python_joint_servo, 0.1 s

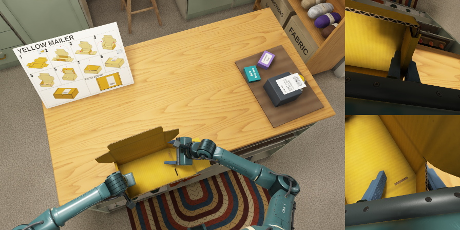R joints 36 44 -53 103 -110 48 -36, 484 -96 24, 33 64 -70, 94 -30 17, 70. L joints 74 36 -94 112 -117 82 -100, 421 117 33, 17 3 -98, -4 100 2, 9. Torso joints 444. Base. Camera 204 -23 1139, 36 -12 -92, -32 -95 0
right.servo_j([0.621, 0.764, -0.927, 1.793, -1.925, 0.843, -0.633])
right.gripper.move(0.070)
left.servo_j([1.291, 0.632, -1.635, 1.947, -2.041, 1.431, -1.739])
left.gripper.move(0.009)
torso.move(0.444)
base.move(0.000, 0.000, 0.000)

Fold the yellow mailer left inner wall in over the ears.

right.servo_j([0.610, 0.749, -0.954, 1.775, -1.981, 0.841, -0.631])
left.servo_j([1.281, 0.609, -1.653, 1.914, -2.052, 1.436, -1.740])
left.gripper.move(0.006)
torso.move(0.442)
